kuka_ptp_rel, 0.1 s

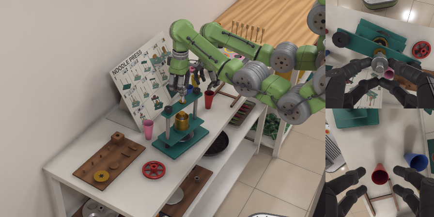R joints 15 -20 84 39 46 -128 66, 482 -307 150, 0 0 -100, 82 -58 0, 45, tips 18 -31 146, 18 31 147, -18 31 147, -18 -31 147. L joints -30 33 49 27 126 140 56, 571 -86 258, 0 0 -100, 17 99 0, 23, tips 19 19 146, 18 -20 146, -18 -7 143, -18 6 143. Torso joints 787. Base. Camera 369 1242 1216, 15 -77 -62, -98 -20 1

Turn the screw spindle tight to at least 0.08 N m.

R: GRIP(45.1)
L: PTP_REL {A1 -0.42, A2 -0.04, A3 1.38, A4 -2.15, A5 0.82, A6 -1.34, A7 -10.92}
L: GRIP(7.6)
